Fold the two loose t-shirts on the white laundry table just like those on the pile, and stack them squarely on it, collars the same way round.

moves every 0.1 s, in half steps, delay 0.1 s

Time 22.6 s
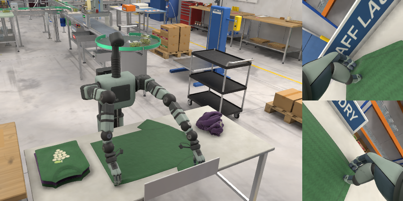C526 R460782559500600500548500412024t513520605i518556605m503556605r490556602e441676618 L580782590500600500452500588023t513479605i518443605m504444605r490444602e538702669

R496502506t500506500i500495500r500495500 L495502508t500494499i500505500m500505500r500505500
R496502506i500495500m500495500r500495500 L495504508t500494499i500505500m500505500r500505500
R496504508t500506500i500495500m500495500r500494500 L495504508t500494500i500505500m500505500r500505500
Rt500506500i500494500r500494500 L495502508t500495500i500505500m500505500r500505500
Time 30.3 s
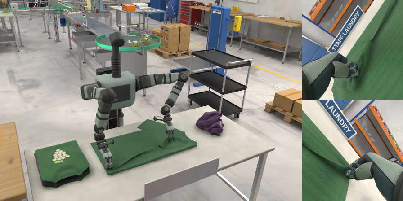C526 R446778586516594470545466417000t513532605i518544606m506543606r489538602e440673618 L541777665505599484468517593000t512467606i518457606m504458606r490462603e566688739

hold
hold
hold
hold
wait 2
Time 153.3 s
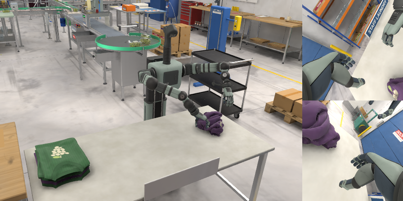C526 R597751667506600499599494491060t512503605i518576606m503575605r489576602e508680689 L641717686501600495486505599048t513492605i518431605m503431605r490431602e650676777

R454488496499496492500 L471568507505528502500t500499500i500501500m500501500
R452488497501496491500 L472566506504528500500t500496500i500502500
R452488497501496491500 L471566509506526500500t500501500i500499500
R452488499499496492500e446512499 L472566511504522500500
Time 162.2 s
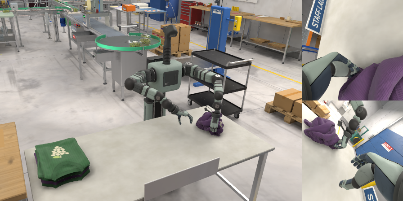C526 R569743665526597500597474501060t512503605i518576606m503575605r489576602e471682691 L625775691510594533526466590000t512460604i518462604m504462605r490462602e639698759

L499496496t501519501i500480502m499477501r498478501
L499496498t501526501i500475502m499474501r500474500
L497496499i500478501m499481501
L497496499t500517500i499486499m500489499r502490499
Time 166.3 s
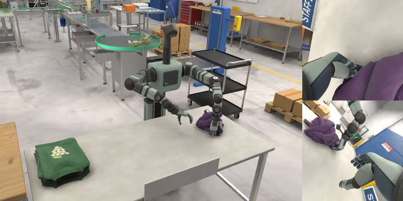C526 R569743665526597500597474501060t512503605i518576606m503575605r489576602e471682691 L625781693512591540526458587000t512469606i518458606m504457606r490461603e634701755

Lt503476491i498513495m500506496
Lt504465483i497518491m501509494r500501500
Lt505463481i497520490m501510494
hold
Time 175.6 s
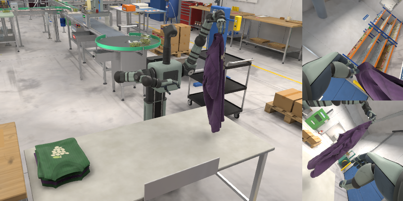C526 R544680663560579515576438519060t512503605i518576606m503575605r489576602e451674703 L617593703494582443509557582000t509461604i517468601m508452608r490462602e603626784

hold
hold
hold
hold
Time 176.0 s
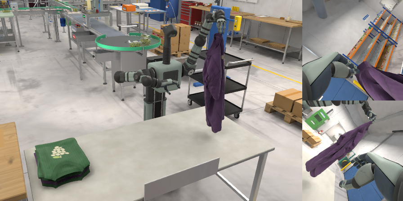C526 R544680663560579515576438519060t512503605i518576606m503575605r489576602e451674703 L617593703494582443509557582000t509461604i517468601m508452608r490462602e603626784

hold
hold
hold
hold
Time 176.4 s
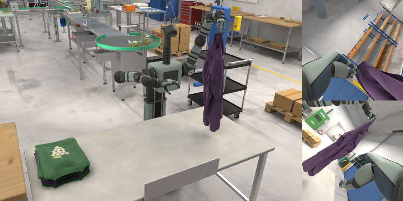C526 R544680663560579515576438519060t512503605i518576606m503575605r489576602e451674703 L617593703494582443509557582000t509461604i517468601m508452608r490462602e603626784

hold
hold
hold
hold
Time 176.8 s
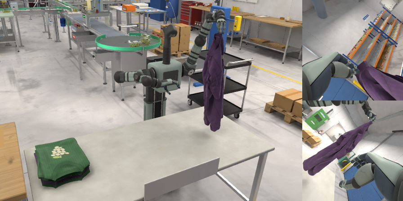C526 R544680663560579515576438519060t512503605i518576606m503575605r489576602e451674703 L617593703494582443509557582000t509461604i517468601m508452608r490462602e603626784

hold
hold
hold
hold
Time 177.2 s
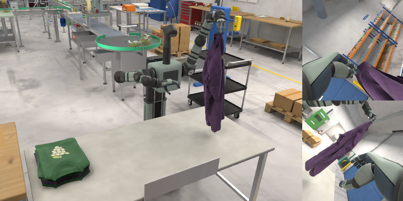C526 R544680663560579515576438519060t512503605i518576606m503575605r489576602e451674703 L617593703494582443509557582000t509461604i517468601m508452608r490462602e603626784

hold
hold
hold
hold
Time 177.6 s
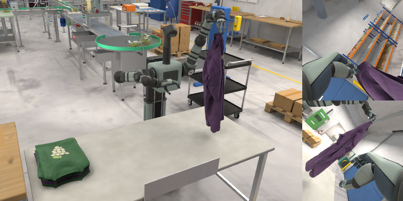C526 R544680663560579515576438519060t512503605i518576606m503575605r489576602e451674703 L617593703494582443509557582000t509461604i517468601m508452608r490462602e603626784

hold
hold
hold
hold
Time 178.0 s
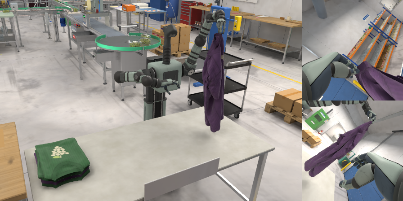C526 R544680663560579515576438519060t512503605i518576606m503575605r489576602e451674703 L617593703494582443509557582000t509461604i517468601m508452608r490462602e603626784

hold
hold
hold
hold
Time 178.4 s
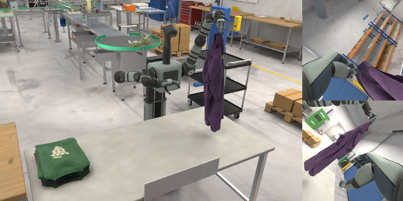C526 R544680663560579515576438519060t512503605i518576606m503575605r489576602e451674703 L617593703494582443509557582000t509461604i517468601m508452608r490462602e603626784

hold
R509502501505504502500t500503500i500499500m500497500r500497500
R517506500511506502500t500505500i500497500m500496500r500495500
R529510498520508501500m500496500r500496500
R537512495525510504500i500497500e524518478
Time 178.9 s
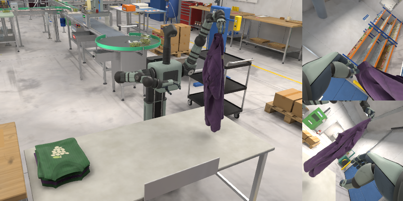C526 R546681662560578518577438513055t513506605i518574606m503572605r489572602e452674702 L617593703494582443509557582000t509461604i517468601m508452608r490462602e603626784

R540514492527512505500i500497500e526518478
R540514492527512503500t500503500i500500499m500499500e525510482
R538512494527512503500t500509500i500497500m500497500e523512483
R539514496529512502500t500499500i500499500m501500500e528510483
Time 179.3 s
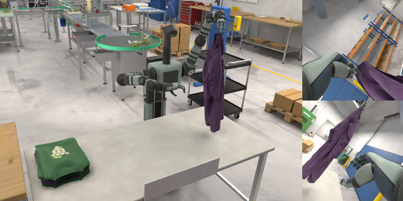C526 R555684660560575528579439494050t513509605i517572605m503571605r489571602e457677698 L617593702494582443509557582000t509461604i517468601m508452608r490462602e603626784

R538514494529512502500t500498500m500501500e526510484
R538514494527512503500m500501500
R538514494527512503500t500498500
R538514494527512503500
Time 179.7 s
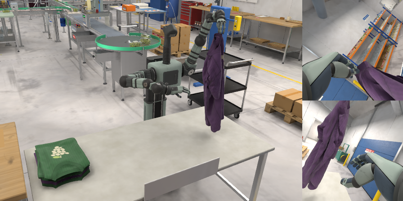C526 R563688659561569538579444475049t512509605i517570606m503571605r489571602e462679695 L617593703494582443509557582000t509461604i517468601m508452608r490462602e603626784

R538514494527512503500
R538514494527512503500
R538514494527512503500
R538514494527512503500
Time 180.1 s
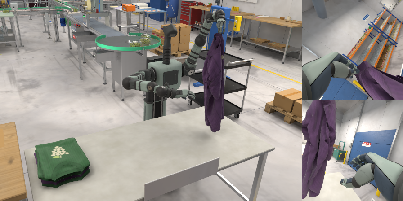C526 R571691657563562546577452458049t512509605i517570606m503571605r489571602e467682692 L617593703494582443509557582000t509461604i517468601m508452608r490462602e603626784

R538516494527512503500
R538516494527512503500
R538514494527512503500
R538514494527512505500
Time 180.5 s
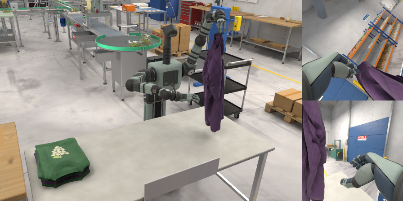C526 R579694655566553552574464443049t512509605i517570606m503570605r489571602e472684690 L617593703494582443509557582000t509461604i517468601m508452608r490462602e603626784

R538516494527512505500
R537514497527510503500
R529510498522510500500
R521508499515508501500
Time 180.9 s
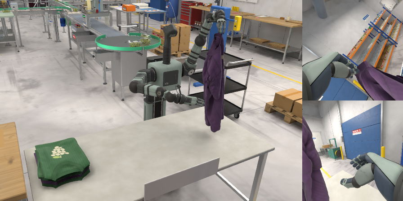C526 R587697653569544557570479432049t512509605i517570606m503570605r489571602e479686688 L617593703494582443509557582000t509461604i517468601m508452608r490462602e603626785

R511504500
R503500503503500501500
hold
hold
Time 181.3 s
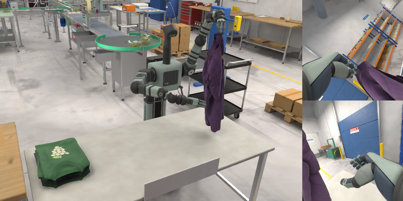C526 R589698653570541558568483429049t512509605i517570606m503570605r489571602e481687688 L617593703494582443509557582000t509461604i517468601m508452608r490462602e603626785

hold
hold
R499498503
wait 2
R510496509502500499500t500503500i500497500m500497500r500496500
R522496519506498500500t500504500i500498500m500499500
R538494533509496501500t501514498i500493499m500496499
R547494540511494500500t500501500i500499500m500498500
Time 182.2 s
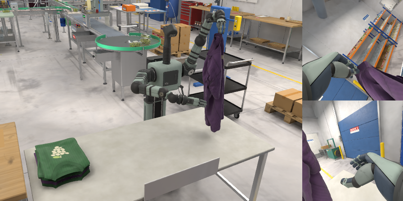C526 R591698654570540559569484429046t512510605i517569606m503569605r489569602e482687687 L617593703494582443509557582000t509461604i517468601m508452608r490462602e603626785

R550494543513494500500t500507499i500495500m500496500r500499500e539510496
R550494543513496501500t500495500i500501500m500499500e539510496
R550494543513496501500
R550492543513494500500m500501500
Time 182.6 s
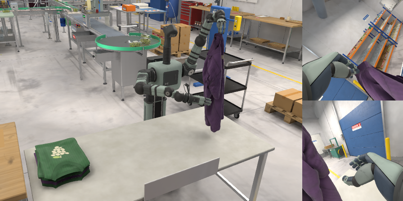C526 R601697663568535565571491431036t513517604i517564605m503566605r489567602e489688687 L617593703494582443508557582000t509461604i517468601m508452608r490462602e602626784

R550494541513494500500
R548494542513494500500
R539494535511496500500
R529496526509498501500
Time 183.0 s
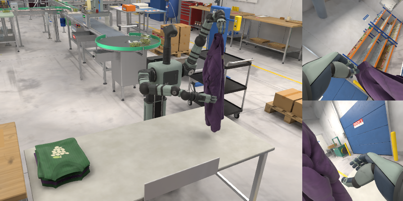C526 R612695671565528571574497433042t513512604i517566605m503566605r489567602e498689687 L617593703494582443509557582000t509461604i517468601m508452608r490462602e602626784

R514496514
hold
hold
hold
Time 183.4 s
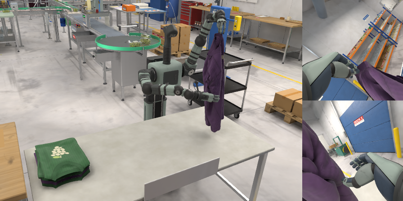C526 R616695674564526573575501434042t513512604i517566605m503566605r489567602e501689687 L618593703494582443509557582000t509461604i517468601m508452608r490462602e602626784

hold
hold
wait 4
R503500507
R507504514
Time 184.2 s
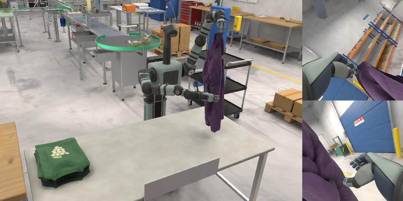C526 R616695674564526573575500434042t513512604i517566605m503566605r489567602e501689687 L617593703494582443509557582000t509461604i517468601m508452608r490462602e602626784

R514506520
R517508523
R520508525
R521508526
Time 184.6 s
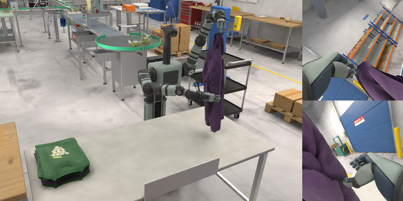C526 R619696678564526573575500434042t513512604i517566605m503566605r489567602e502689687 L617593703494582443509557582000t509461604i517468601m508452608r490462602e602626784

R519510527
R518510525
R514508520
R511504517
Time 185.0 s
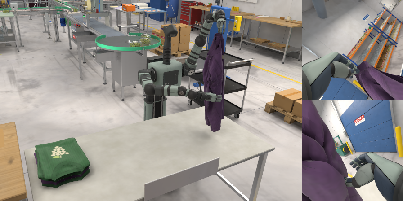C526 R623698683564526573575501434042t513512604i517566605m503567605r489567602e505691687 L617593703494582443509557582000t509461604i517468601m508452608r490462602e602626784

hold
hold
hold
hold
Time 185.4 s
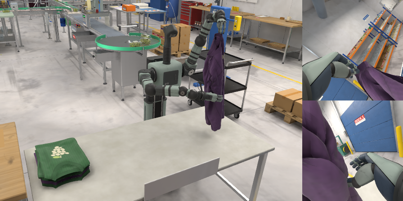C526 R625699684564526573575501434042t513512604i517566605m503566605r489567602e506691687 L618593703494582443509557582000t509461604i517468601m508452608r490462602e602626784

hold
hold
hold
R496498501
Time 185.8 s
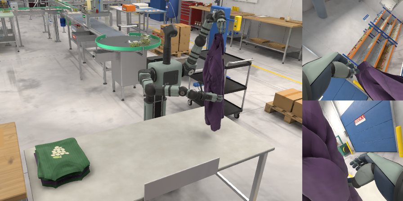C526 R624699684564526573575501434042t513512604i517566605m503566605r489567602e506691687 L617593703494582443509557582000t509461604i517468601m508452608r490462602e602626784

hold
hold
hold
hold
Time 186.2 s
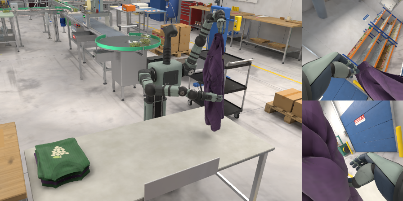C526 R624699684564526573575500434042t513512604i517566605m503566605r489567602e506691687 L617593703494582443509557582000t509461604i517468601m508452608r490462602e602626784

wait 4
Rt500501500r500499500
Rt500504500i500496500m500496500r500496500
Rt500505500i500495500m500495500r500495500
Rr500495500
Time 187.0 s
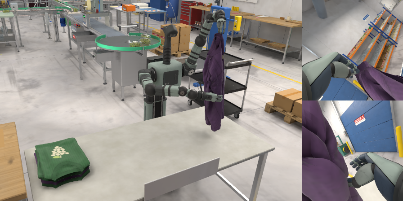C526 R624699684564526573575500434040t513513604i517566605m503566605r489566602e506691687 L617593703494582443509557582000t509461604i517468601m508452608r490462602e602626784

Rt500504500i500495500m500495500r500495500
Ri500496500m500496500r500495500
Rt500503500i500496500m500495500r500495500
Rt500503500i500496500m500495500r500495500
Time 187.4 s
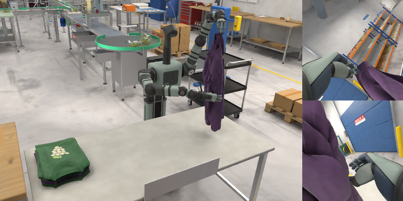C526 R624699684564526573575500434029t513518604i517559605m503560605r489560602e506691687 L617593703494582443509557582000t509461604i517468601m508452608r490462602e602626784

Rt500503500i500496500m500496500r500495500
Rt500503500i500496500m500495500r500495500
Rt500503500i500496500m500495500r500495500
Rt499503500i500496500r500495500
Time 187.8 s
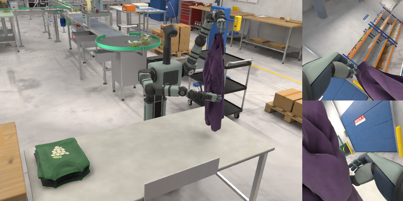C526 R624699684564526573575500434021t513521604i517555605m503554605r489554602e506691687 L617593703494582443509557582000t509461604i517468601m508452608r490462602e602626784

Rt499503500i500495500m500495500r500495500
Rt500504500i500495500m500495500r500495500
Ri500495500m500495500r500495500
Rt500504500i500495500m500495500r500495500
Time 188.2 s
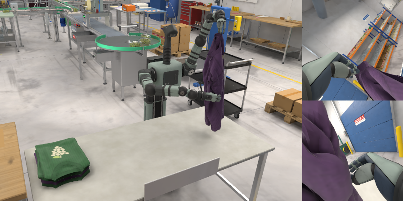C526 R624699684564526573575500434012t512524604i517550605m503548605r489548602e506691687 L617593703494582443509557582000t509461604i517468601m508452608r490462602e602626784

Rt500504500i500495500m500495500r500494500
Ri500495500m500495500r500494500
Rt500504500i500494499m500495500r500495500
Rt500504501i500494499m500495500
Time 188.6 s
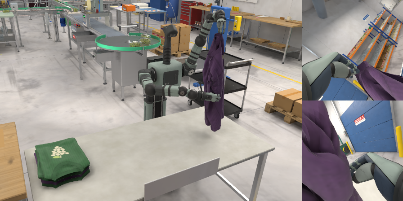C526 R624699684564526573575500434002t513529604i517544606m503543605r489541603e506691687 L617593703494582443509557582000t509461604i517468601m508452608r490462602e602626784

Rt500504501
Rt500506500
Rt500509499i500497499
Ri500498499
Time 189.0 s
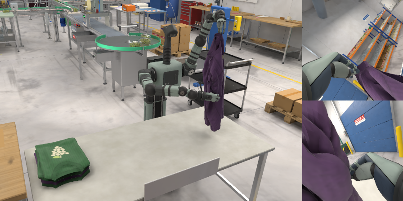C526 R624699684564526573575500434000t512530606i518541605m503538606r489538603e506691687 L617593703494582443509557582000t509461604i517468601m508452608r490462602e602626784

Rt502519493i499491496m500496497
Rt504529486i497484492m501493495
Rt505535481i497480490m501491495
R500498504
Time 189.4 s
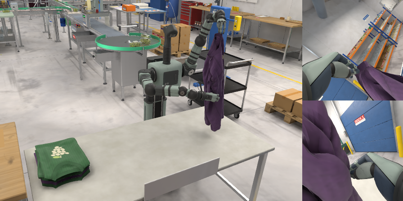C526 R624699684564526573575500434000t512533605i519540605m503537604r489538602e506691687 L617593703494582443509557582000t509461604i517468601m508452608r490462602e602626784

hold
R498498505
hold
hold
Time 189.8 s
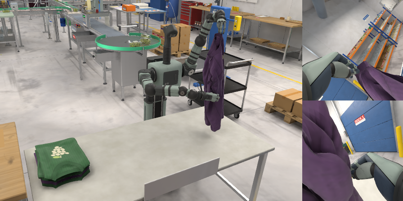C526 R624699684564526573575500434000t511535605i518541605m504536605r489538602e506691687 L618593703494582443509557582000t509461604i517468601m508452608r490462602e602626784

hold
hold
R498498505
hold
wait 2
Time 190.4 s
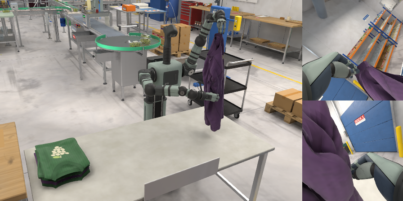C526 R624699685564526573575500434000t511535605i518541605m504536605r489538602e505691687 L617593703494582443509557582000t509461604i517468601m508452608r490462602e602626784

R498500505
hold
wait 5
R497492493498500501500
R495486481494500502500
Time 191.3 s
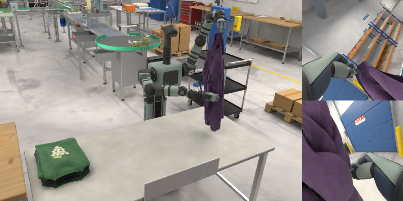C526 R624699685564526573575500434000t511535605i518541605m504536605r489538602e505691687 L617593703494582443509557582000t509461604i517468601m508452608r490462602e602626784

R492478467493500505500
R491474459492500507500
R489470455490500508500
R489470455490500508500
